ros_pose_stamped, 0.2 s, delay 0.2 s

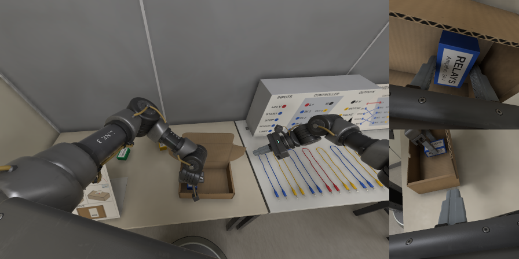R 568 -171 954, -17 75 -64, 97 23 0, 0. L 434 106 810, 30 8 -95, -23 97 1, 56. Base. Camera 127 18 1544, 65 16 -74, 23 -97 0
right_pose: {position: {x: 0.5676, y: -0.1713, z: 0.9538}, orientation: {x: -0.564, y: -0.708, z: -0.263, w: 0.333}}
right_gripper: {position: 0.0000}
left_pose: {position: {x: 0.4342, y: 0.1065, z: 0.8102}, orientation: {x: -0.112, y: 0.981, z: 0.021, w: 0.157}}
left_gripper: {position: 0.0557}
base: {forward: 0.0000, left: 0.0000, turn_left: 0.000}

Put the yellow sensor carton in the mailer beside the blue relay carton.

right_pose: {position: {x: 0.5676, y: -0.1712, z: 0.9540}, orientation: {x: -0.564, y: -0.708, z: -0.263, w: 0.333}}
left_pose: {position: {x: 0.4115, y: 0.1626, z: 0.8953}, orientation: {x: -0.113, y: 0.981, z: 0.020, w: 0.158}}
